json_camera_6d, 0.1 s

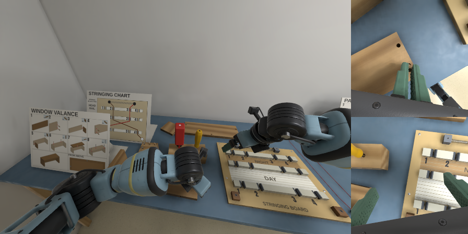R 250 117 467, -10 51 85, 97 -14 19, 110. L 80 267 460, 22 68 70, 64 44 -63, 6. Base. Camera 546, 0 -82 -57
{"right": {"position": [0.250, 0.117, 0.467], "rotation": [-0.215, -0.849, 0.482, 0.972, -0.137, 0.191], "gripper": 0.110}, "left": {"position": [0.080, 0.267, 0.460], "rotation": [0.735, -0.588, 0.337, 0.640, 0.439, -0.631], "gripper": 0.006}, "base": [0.000, 0.000, 0.000]}

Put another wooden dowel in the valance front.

{"right": {"position": [0.250, 0.117, 0.467], "rotation": [-0.215, -0.849, 0.482, 0.972, -0.137, 0.192], "gripper": 0.110}, "left": {"position": [0.081, 0.272, 0.461], "rotation": [0.734, -0.589, 0.338, 0.641, 0.436, -0.632], "gripper": 0.000}, "base": [0.000, 0.000, 0.000]}
